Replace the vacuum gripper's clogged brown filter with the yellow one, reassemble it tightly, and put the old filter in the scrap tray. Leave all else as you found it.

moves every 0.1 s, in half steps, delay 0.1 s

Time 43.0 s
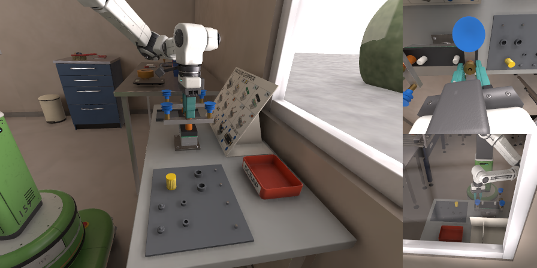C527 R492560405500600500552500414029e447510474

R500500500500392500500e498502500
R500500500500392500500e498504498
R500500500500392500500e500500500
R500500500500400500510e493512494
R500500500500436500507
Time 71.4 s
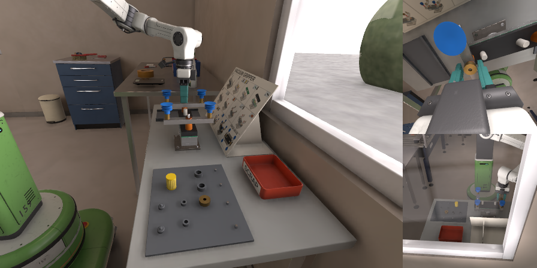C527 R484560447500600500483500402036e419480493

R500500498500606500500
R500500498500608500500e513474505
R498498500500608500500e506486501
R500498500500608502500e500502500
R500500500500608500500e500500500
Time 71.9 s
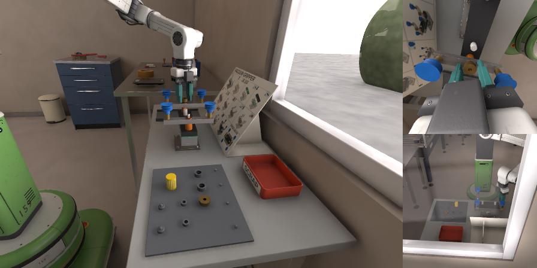C527 R484560447500600500409500459036e422475494

R500500500500608500500e500500500
R498498500500608500500e500498500
R500500500500608500500e498502500
R500500500500608500500e500500500
R500500500500606500500e496506499
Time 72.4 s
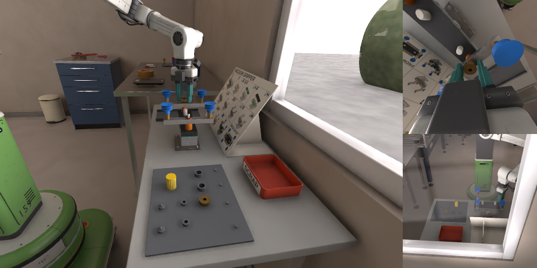C527 R484560447500600500416500554036e422475494

R500500500500606500500e500500500
R500500500500608500500e506490501
R500498500500608500500e502496500
R500498500500600500500
R498500500500564500500
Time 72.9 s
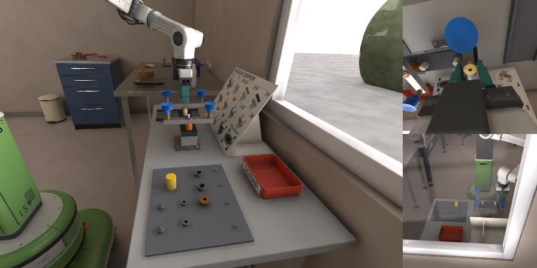C527 R484560447500600500495500600036e423473495

R500500500500526500500
hold
R500498500500500500464
hold
hold
hold
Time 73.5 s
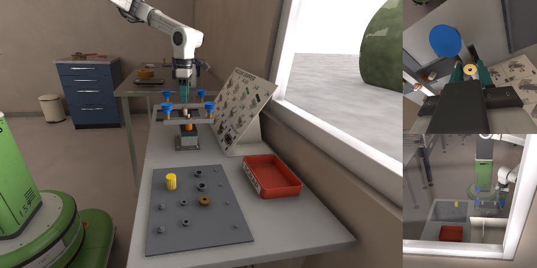C527 R484560447500600500507500600031e424472495

hold
hold
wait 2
R500500500500456500500
R500500500500412500500
R500500500500392500500
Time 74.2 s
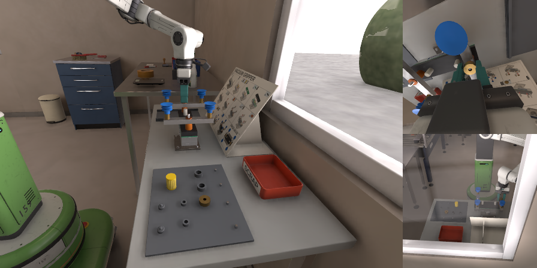C527 R484560447500600500477500597029e422476494

R500500500500392500500
R500500500500392500500
R500500500500392500500
R500500500500392500500
R500500500500392500500
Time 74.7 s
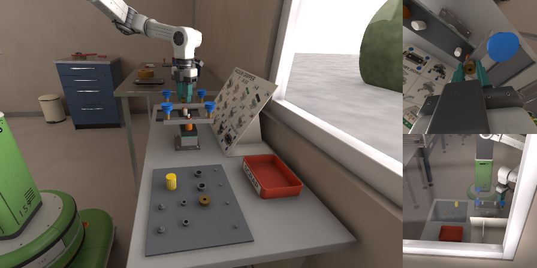C527 R484560447500600500406500534029e416488491

R500500500500392500500e476558478
R500500500500392500500
R500500500500392500500
R500500500500394500500
R500500500500394500500
